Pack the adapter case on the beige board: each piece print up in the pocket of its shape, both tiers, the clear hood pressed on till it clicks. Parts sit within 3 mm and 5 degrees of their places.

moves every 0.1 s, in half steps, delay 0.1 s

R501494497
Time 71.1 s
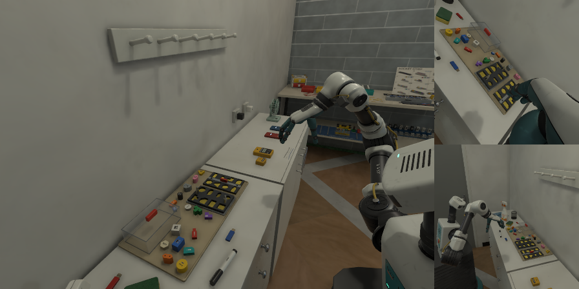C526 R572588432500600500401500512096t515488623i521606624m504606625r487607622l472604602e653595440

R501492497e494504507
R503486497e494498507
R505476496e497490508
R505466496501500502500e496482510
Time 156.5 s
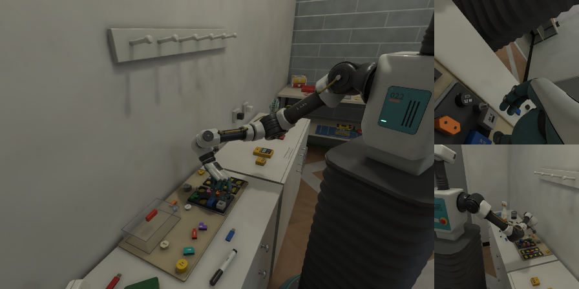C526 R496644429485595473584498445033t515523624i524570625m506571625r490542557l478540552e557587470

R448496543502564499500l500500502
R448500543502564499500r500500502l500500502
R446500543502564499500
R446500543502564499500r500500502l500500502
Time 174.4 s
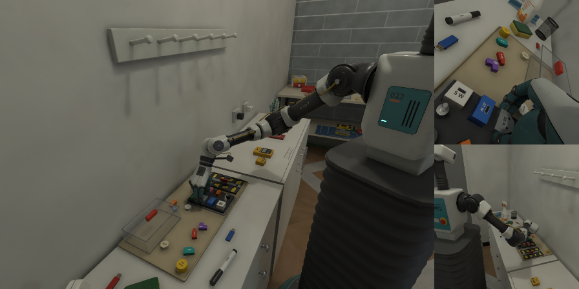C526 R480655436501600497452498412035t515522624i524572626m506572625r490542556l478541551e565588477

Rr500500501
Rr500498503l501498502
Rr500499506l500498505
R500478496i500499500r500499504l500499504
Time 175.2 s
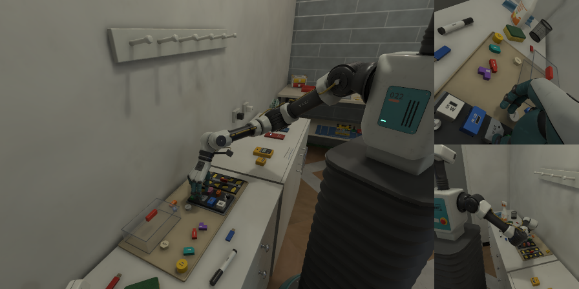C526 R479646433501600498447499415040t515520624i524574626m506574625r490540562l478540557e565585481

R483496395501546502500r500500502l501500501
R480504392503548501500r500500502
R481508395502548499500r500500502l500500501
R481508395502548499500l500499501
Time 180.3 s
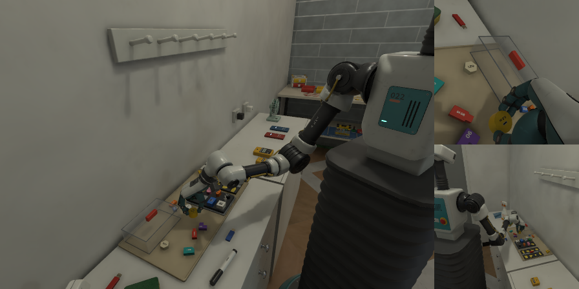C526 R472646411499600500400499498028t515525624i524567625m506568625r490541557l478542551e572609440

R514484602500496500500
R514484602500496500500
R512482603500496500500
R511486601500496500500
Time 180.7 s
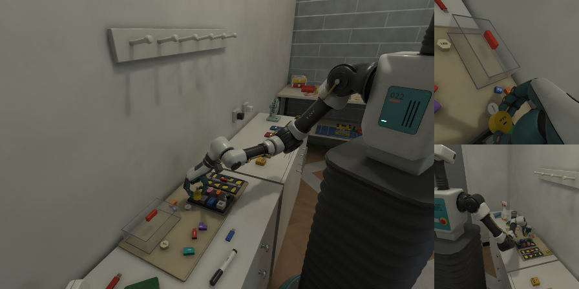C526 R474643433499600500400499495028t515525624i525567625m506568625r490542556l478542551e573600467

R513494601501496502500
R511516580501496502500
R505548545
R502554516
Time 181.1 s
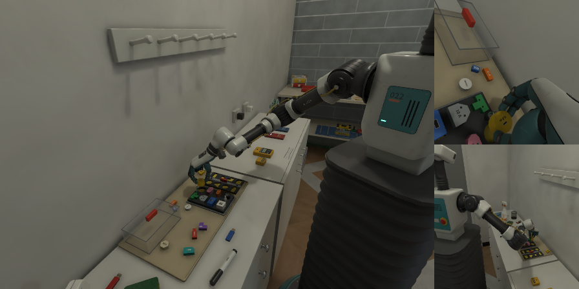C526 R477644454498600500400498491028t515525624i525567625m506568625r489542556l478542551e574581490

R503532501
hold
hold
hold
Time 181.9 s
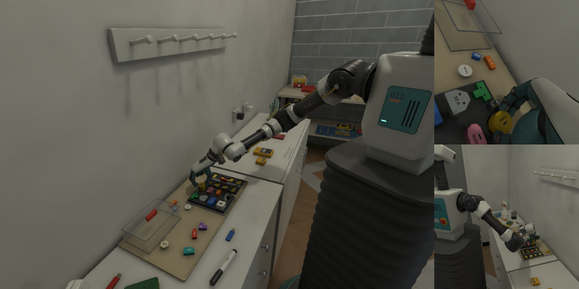C526 R477652456500600499400500492028t515525624i525567625m506568625r489542556l478542551e576587485

R501512497t502515496r500501500
R501510497
R499506498
hold
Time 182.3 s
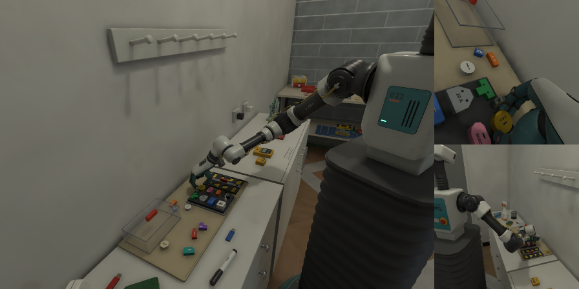C526 R477655456501600499400500492028t515525624i525567625m506568625r490543556l478542551e576589483

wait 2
Rt501508498i499496499m500497499
Rt500499500i500500501m500499500
Rt500498500i500502500m500502500
Rt500497500i500504500m500504500
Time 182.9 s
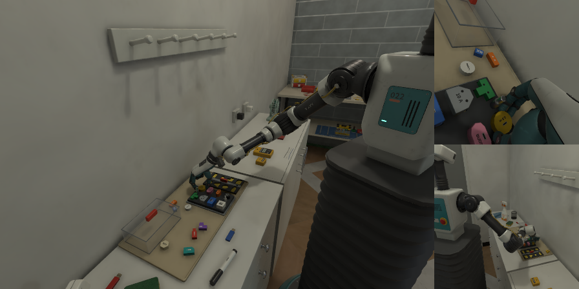C526 R476655456500600499400500492030t515523624i524567626m506568625r490543556l478542551e576590483

Rm500504500
Ri500503500
Ri500503500
Rt500499500i500503500
R501486497i500503500
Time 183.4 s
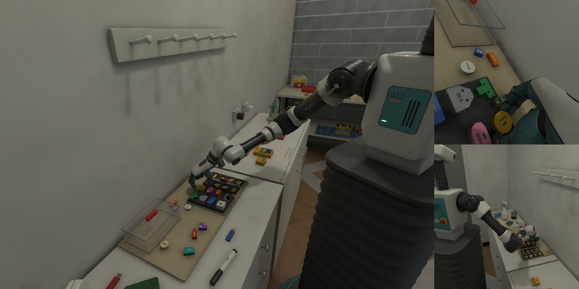C526 R476656456500600499400500492035t515521624i524570625m506572625r490543556l478542551e576590483

R501462497
R499440498r500499502l500499501
R500432500t500501500r500500504l501498505
R501448497r500499503l500499503
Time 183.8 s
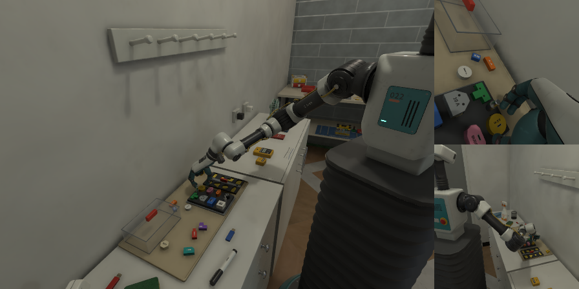C526 R476649456500600499400500492037t515520624i524573625m506572625r490543557l478542551e575584487

R503472497i499500500r500498506l501499505
Rl501499504
Rr500499505
Rr500500502l500500502
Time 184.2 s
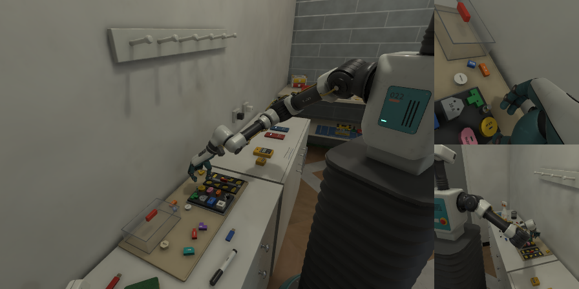C526 R477643456500600499400500492036t515521624i524573625m506572625r490540563l479539557e573577492

Rr500500502l500500501
B496497500
B488493501
B480488502
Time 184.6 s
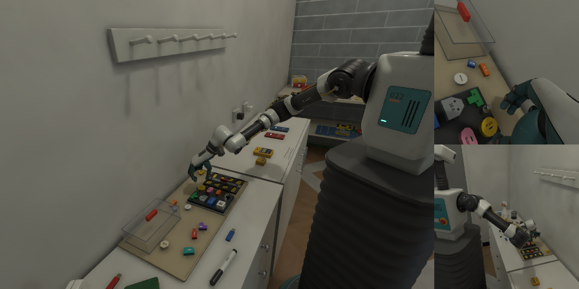C526 R477643456500600499400500492036t515521624i523573625m506572625r490540566l478539559e573577493

B473484502
B468481502
B467479503
R501494497 B467479503
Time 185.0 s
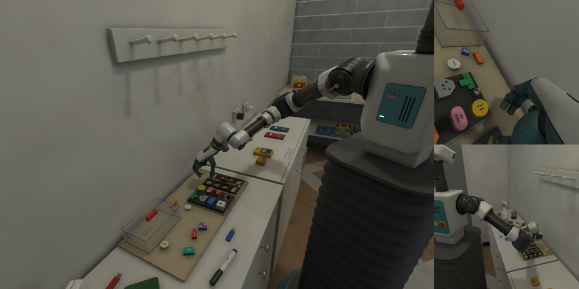C526 R482643467501600499400500492036t515521624i523573625m506572625r490540566l478539559e579576504

B470481502
B474485502
B481489501
B488493501
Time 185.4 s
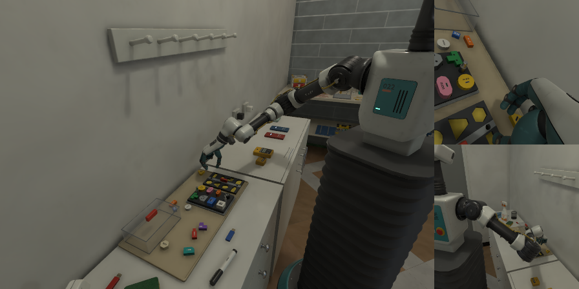C526 R489643481500600499400500491036t515521624i523573625m506572625r490540566l478539559e585577517

hold
hold
R504494490500484500500t500502500i500498500m500498500 B500500500
R515492483500466500500t500504500i500496500m500495500
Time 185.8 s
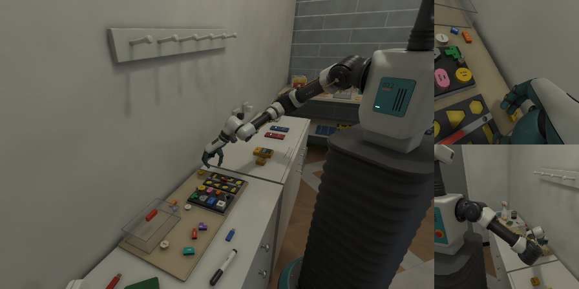C526 R490643483500600499400500491036t515521624i523573625m506572625r490540566l478539559e586578520

R524500484501452502500t500504500i500496500
R527512481500446500500t500504500i500496500m500496500
R525516477500442500500t500501500i500499500m500499500
R524518475500442500500t500505499i500497499m500497499r500500499l501500499
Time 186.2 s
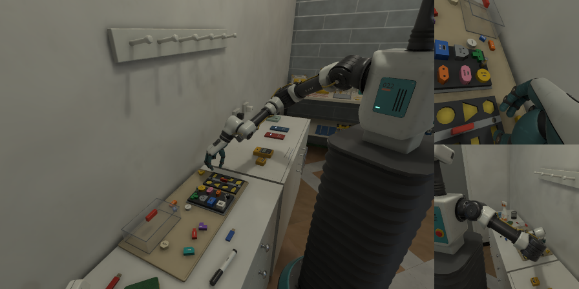C526 R494644479500600499408500461027t515526624i523569625m506567625r490540566l478539559e585570524

R524518475501442502500t500501500i500499500m500499500r500500499l501500500
R524518475503442501500t500506499i500497500m500497499r500500498l500500499
R524518475502442499500t500500501i500501500m500500501r500500501l500500501
R524516475500446500500t500506499i500498499m500497499r500500499l500500499
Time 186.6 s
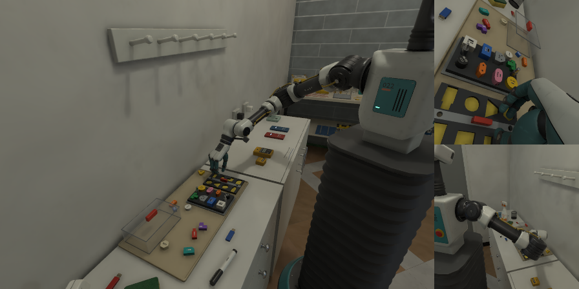C526 R499648475500600500432500427022t515529624i523566625m506565625r490540565l479539559e583571523

R517508484500464500500t500497501i500500501m500502501r500500501l500500501
R508500493i500500501
hold
R501496497500500500500m500501500
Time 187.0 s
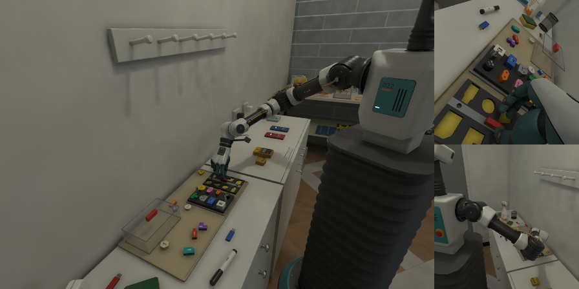C526 R502651472500600500453500412022t515529624i523566626m506565625r490540566l478539559e582574520

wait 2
R500498500
R500500500
R502514499
R502526499
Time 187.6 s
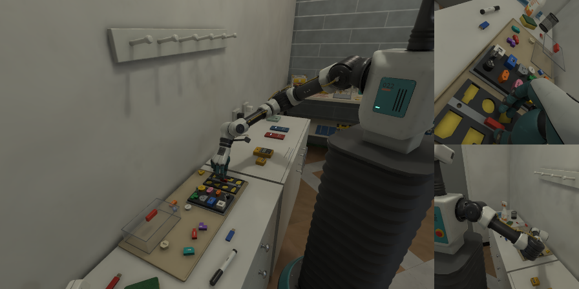C526 R502651472500600500453500412024t515527625i523566626m506566625r490540566l478539560e582574520

R502528499
R502522499
R501512497
hold
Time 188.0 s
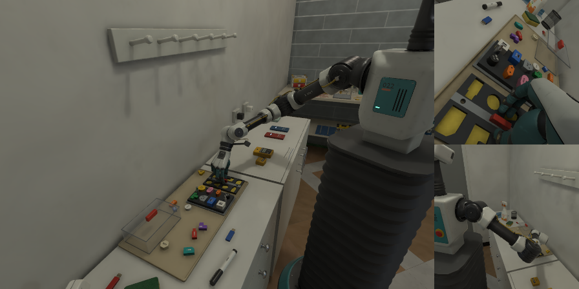C526 R502656472500600500453500412024t515527625i523566626m506566625r490540566l478539560e583580516

hold
hold
Rt500506500i500494500m500495500
hold
Rt500506500i500494500m500495500
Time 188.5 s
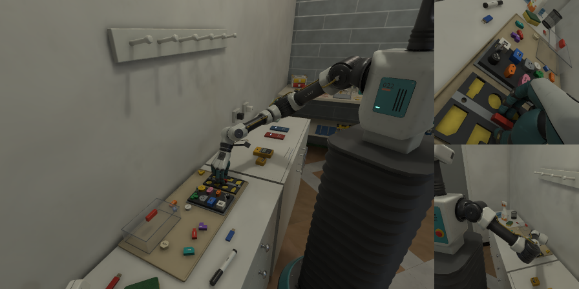C526 R502657472500600500453500412019t515530625i524563626m506564625r490540566l478539560e583581516

Rt500506500i500494500m500495500
Rt500505500i500494500m500495500
Rt500506500i500497500m500495500
Rt500501499i500500499m500494499
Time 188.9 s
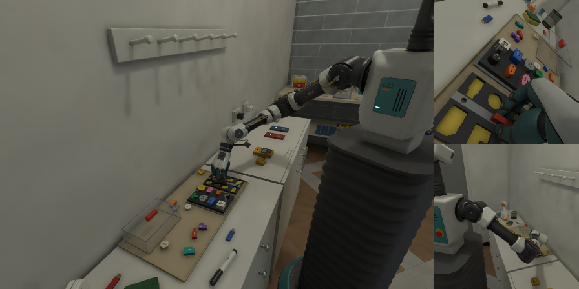C526 R502657472500600500453500412008t515535625i524557626m506558626r490540566l478539560e583581516

Rt500506498i499496499m500498499
Rt501510497i499493498m499497498r500500498l501500498
Rt501515495i499492497m499496497r500500497
R502480499i499493497r500500497l501500497
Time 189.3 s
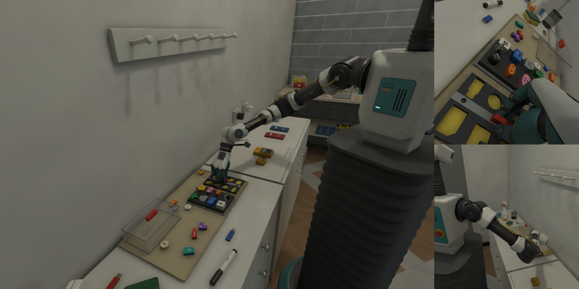C526 R502657472500600500453500412006t515536625i524556626m506557625r490540565l479539559e583581516

R501450497m500495498r500500497
R494428485t501513496r500500497l501500497
R484428461r500500497
R473444438
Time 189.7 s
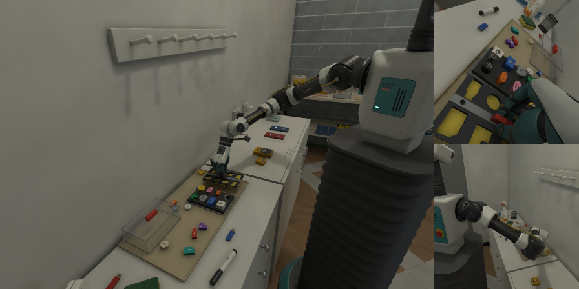C526 R501647470500600500453500412005t515537624i524556625m506557626r490540561l479539555e581573520

R463464420498500501500t502512496m499494497r500501497l500500498
R458482413
R458490411
R460496417r500501498l500501499
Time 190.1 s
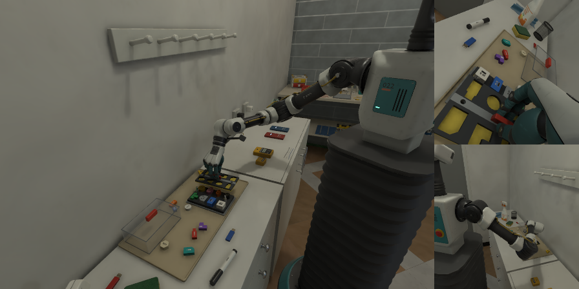C526 R493641454500600499453499412004t515537624i524556625m506557625r490540558l479539553e578584509

R465504426
R477508449
R492502475i498493498r499501499l500501499
hold
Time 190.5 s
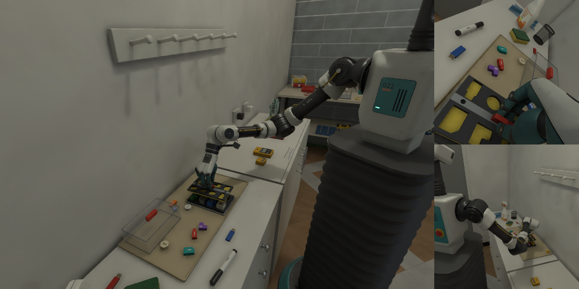C526 R487643441500600499453500412004t515537624i524556625m506557625r490541557l479540552e572595488

hold
R503496501
R502498499
R502500499499502498500
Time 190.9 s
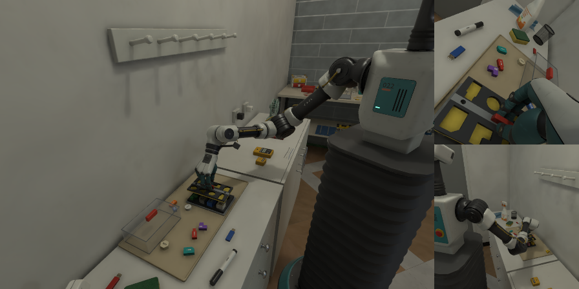C526 R487642441500600499453499412004t515537624i524556626m506556625r490542556l478541551e572596488

R503504501498504496500
R503508501
R503512501
R502512499
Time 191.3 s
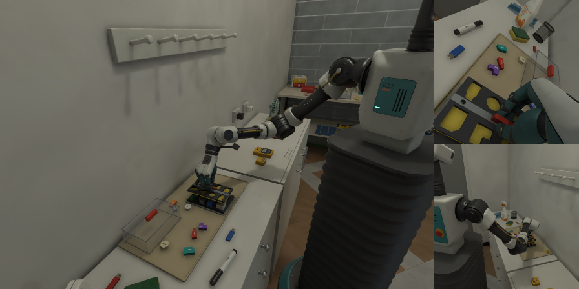C526 R487644441501600499451500413004t515537624i524556626m506556625r490542556l478541551e572596487

R502512499
R502512499
R501516502
R500510500
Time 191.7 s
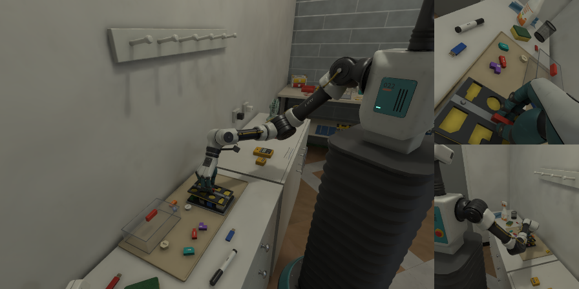C526 R487647441501600499451500413004t515537624i524555626m506556625r490542556l478541551e573596486

hold
hold
Rt500506498i499497499m500498499
Rt500501500i500499500m500499500
Rt500498500i500502500m500502500
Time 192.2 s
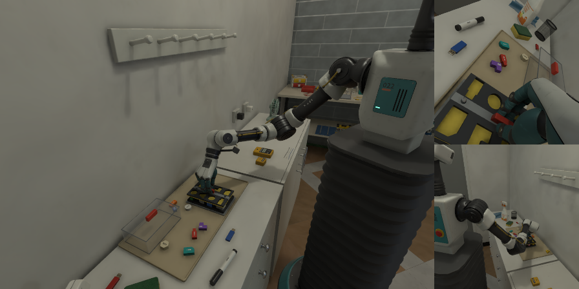C526 R487648441501600499451500413005t515536624i523556626m506557625r490542556l478541551e573597486

Rt500496500i500504500m500504500
Rt500491499i500512499m500511499r500499502l500499502
Rt500483499i501519499m500515500l500499504
Rt500484499i500514499m500511500r500499506l500499503
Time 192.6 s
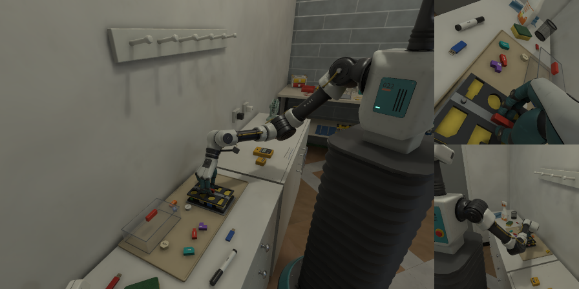C526 R487648442501600499451500413019t515530624i524564625m506565625r490541557l478541553e573597486

Rt501487499i500505500r500499504l501499505
Rt500498500
Rt500503501r500500502l501499504
Rt500505501r500500502l500500502
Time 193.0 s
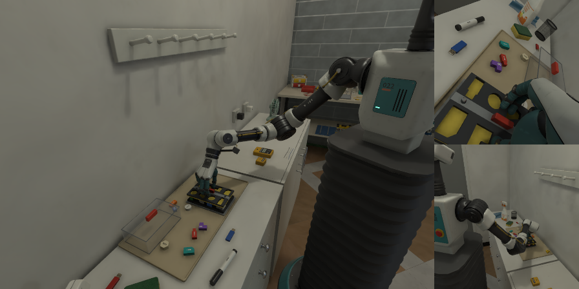C526 R487648441501600499451500413041t515517623i524573625m506573625r490540562l478539558e573597486

Rr500500502
R497484497500506500500t500503500i500498500m500499500r500500502
R491460493500516500500t500507499i500496500m500496500r500501500l501500499
R477454486500532500500t499500500i500500501m501500500r500500502l501500500
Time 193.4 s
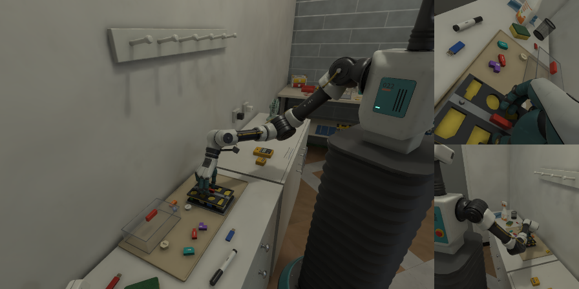C526 R486646441502600499449500414036t515521624i524572625m506572625r490540565l478539559e573597486

R466472479503548501500t500498500i500502500
R456490472503558501500i500502500
R454500471501560502500
R452502472501562502500
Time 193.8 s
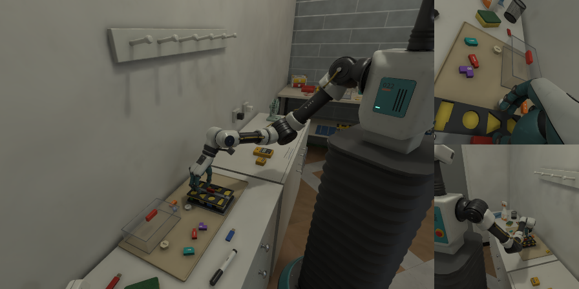C526 R478642437501600499422500437036t515521624i524572625m507572625r490540566l479539559e572599479

R453502474503562501500
R455502473503562501500
R455504473503562501500
R462524476503552503500
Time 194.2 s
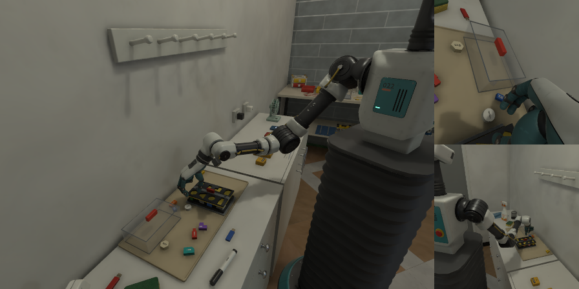C526 R468643432501600499403500476037t515521624i524573626m507573625r490540566l479539559e569600462

R476552484503536503500
R491556493501518502500
R499530498
hold
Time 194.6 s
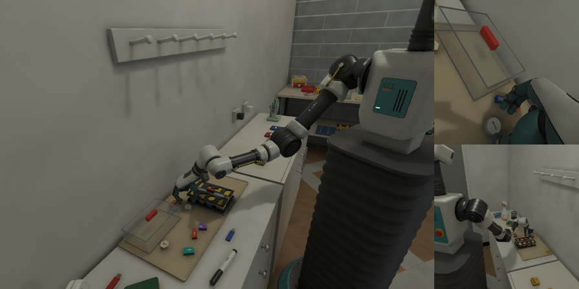C526 R463652429500600500400500499037t515521624i524573626m507573625r490540566l479539559e566597449

hold
hold
R502498499
R502506499
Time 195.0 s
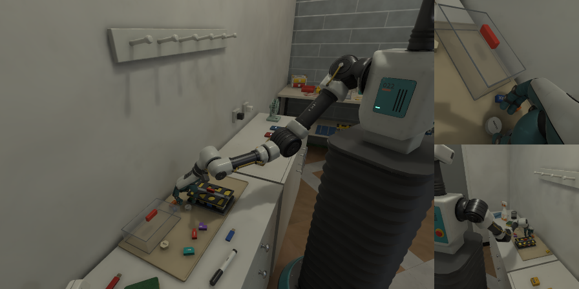C526 R463652429499600500400499499037t515521624i524573626m507573625r490540566l479539559e566597449

R504520498502496499500
R504528500
R504524500
R504514498
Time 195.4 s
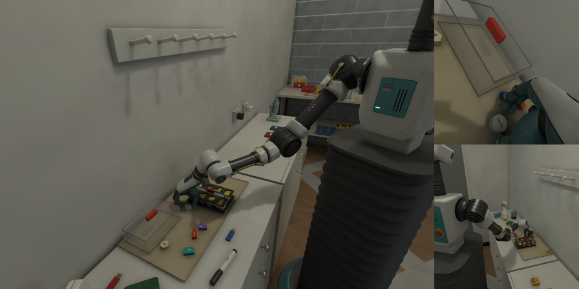C526 R463657429500600501400500497037t515521624i524573626m507573625r490540566l479539559e565597448

R504506498
hold
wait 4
R503494501
hold
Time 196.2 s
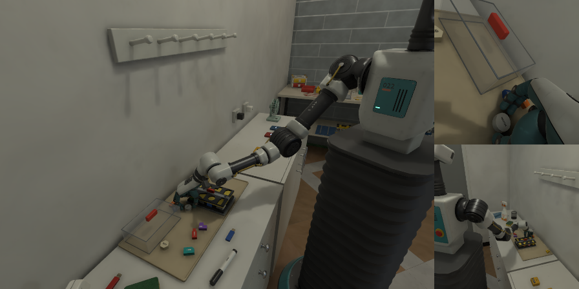C526 R463659429500600501400500497037t515521624i524573626m507573625r490540566l479539559e565596447

hold
hold
Rt500505500i500494500m500496500
hold
Ri500494500m500496501
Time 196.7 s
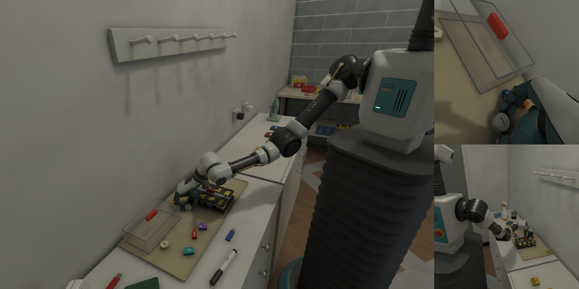C526 R463659429500600501400500497032t515523624i524569626m507570625r490540566l479539559e565596448

Rt500503501i500494500m500496501
Rt500503500i500494500m500495500
Rt500499500i500499500m500494500
Rm500494499
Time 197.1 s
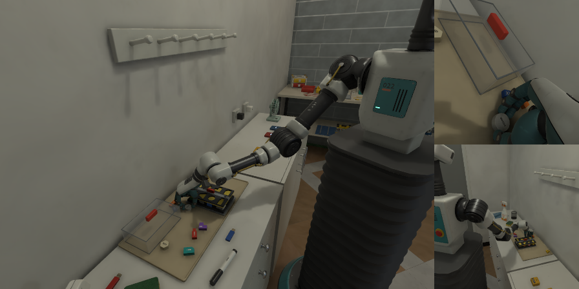C526 R463659429500600501400500497024t515526625i524564626m507565626r490540566l479539559e565596448

Rt500505499i499496499m499499499
Rt501512498i499493499m499499499r500500498l500500499
Rr500500497l501500497
R504478500t501512497i499494498m500496498r500500497
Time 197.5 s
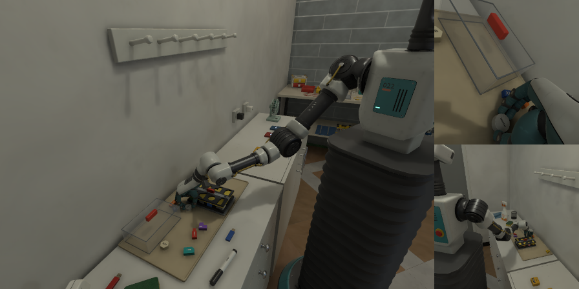C526 R463659429500600501400500497023t515526624i524563626m506564625r490540565l479539559e565596448

R504448500i499493497r500500497l501500497
R518430501500506500500r500500497
R546430503500516500500i499492498r500500497l500500498
R574450507501526502500t501513497r500500497l500500498
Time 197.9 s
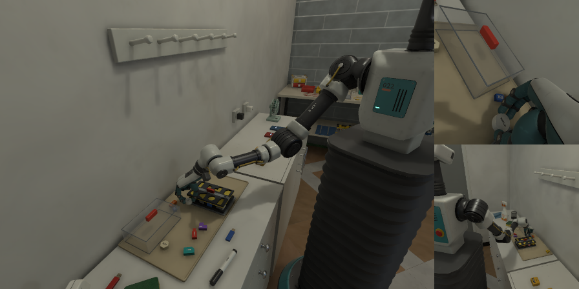C526 R465649430500600501400500500022t515526624i524563625m506564625r490540561l479539555e567598450

R592470508501532502500t502514497i498491498m500495499l500501498
R592490508501534502500t502515496i498491497m500494498r500501497l500501498
R583504507500530500500l500501498
R558510505500522500500
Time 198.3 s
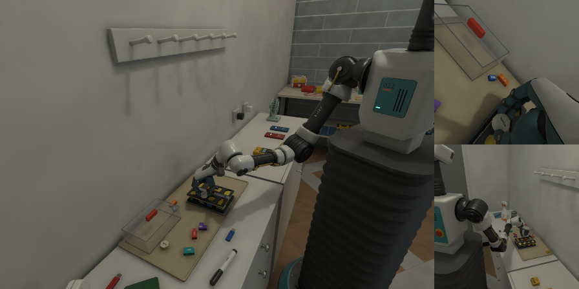C526 R483644431498600501402498522022t515527624i524563626m506563625r490540558l479540553e581607454

R529506501
Rr500501499l500501499
R502498499
hold
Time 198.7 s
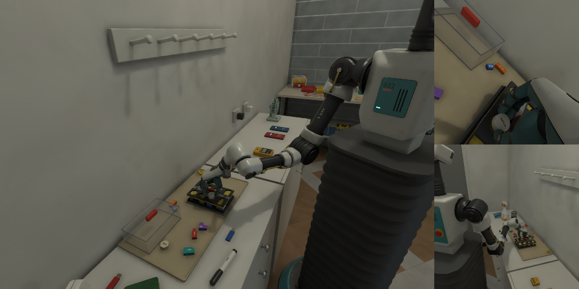C526 R488646432498600501404498529022t515527624i524563626m506563625r490541557l478541551e587610454

Rr499502499
hold
hold
R501498497
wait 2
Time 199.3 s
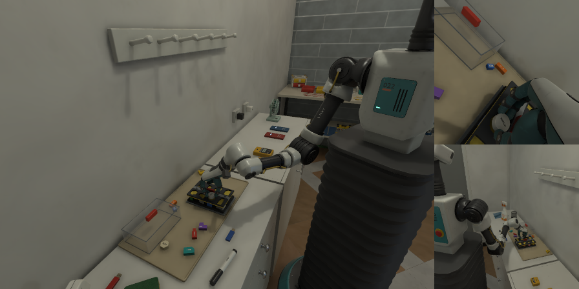C526 R488646432498600501404498528022t515527624i524563626m506563625r490543556l478542551e587610454

R504496498
hold
hold
R502500499499504498500
R501506502497506499500
